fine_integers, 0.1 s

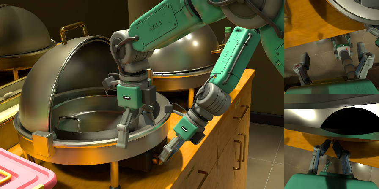R 565 -56 58, 54 34 -77, 3 -92 -39, 9. L 549 128 211, 0 0 -100, 0 -100 0, 116. Camera 135 856 619, 45 -83 -34, -89 -46 -4
56548,-5575,5782,-26356,1164,-7814,902,54884,12843,21119,-31409,1,19,11600

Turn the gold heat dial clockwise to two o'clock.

56438,-5722,5618,-24799,1777,-7268,22,54870,12833,21121,-31405,2,12,11600
